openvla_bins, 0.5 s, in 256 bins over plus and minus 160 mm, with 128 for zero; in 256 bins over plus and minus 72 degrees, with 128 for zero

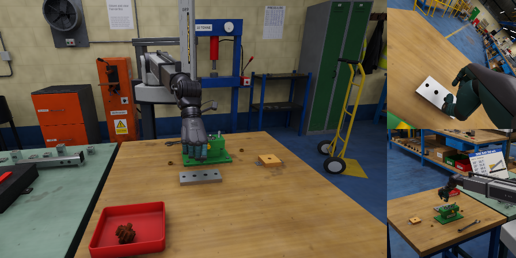R 20 100 659, 2 93 36, 16 36 -92, 7, tips 18 29 104, 18 66 105, 6 36 87, -9 31 78, -18 32 70. Base. Camera 394, -2 -93 -36

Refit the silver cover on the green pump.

128 136 129 128 130 129 19 128 128 128 128 128 128 128 128 128 128 128 128 128 128 128 128 128 128
